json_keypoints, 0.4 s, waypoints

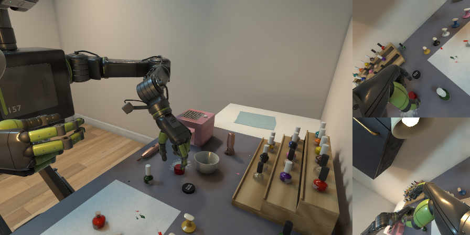R 450 -106 257, 0 100 -1, 100 0 0, 54, tips 15 12 124, 24 81 125, 6 81 125, -10 40 66, -21 39 59. L 525 151 58, 1 0 -100, -99 15 -1, 35, tips 15 -12 124, 15 -81 125, 6 -44 74, -10 -40 66, -22 -39 60. Camera 803 -304 417, -48 79 -38, 85 52 2
{"right": {"points": [449.6, -225.8, 258.2, 413.0, -105.6, 257.5, 487.1, -105.9, 257.3], "thumb": [15.1, 12.3, 124.3], "index": [23.6, 81.4, 125.4], "middle": [6.0, 81.5, 125.2], "ring": [-10.1, 40.3, 65.8], "little": [-21.4, 39.2, 59.4]}, "left": {"points": [523.8, 151.5, 178.2, 497.9, 154.9, 57.9, 552.5, 146.9, 58.5], "thumb": [15.1, -12.0, 124.3], "index": [15.3, -81.0, 125.3], "middle": [6.1, -43.5, 74.0], "ring": [-9.8, -40.2, 65.9], "little": [-21.6, -39.1, 59.7]}}

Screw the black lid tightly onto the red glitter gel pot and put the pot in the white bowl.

{"right": {"points": [449.6, -225.8, 258.2, 412.8, -105.6, 257.3, 487.2, -105.9, 257.3], "thumb": [15.2, 12.2, 124.3], "index": [23.6, 81.6, 125.4], "middle": [6.0, 81.7, 125.3], "ring": [-10.2, 40.4, 65.7], "little": [-20.8, 39.2, 59.5]}, "left": {"points": [525.0, 186.0, 176.1, 500.0, 177.3, 55.9, 552.6, 193.2, 56.3], "thumb": [15.2, -12.1, 124.3], "index": [15.2, -81.1, 125.3], "middle": [6.2, -43.4, 74.5], "ring": [-9.9, -40.5, 66.5], "little": [-21.2, -39.1, 60.0]}}
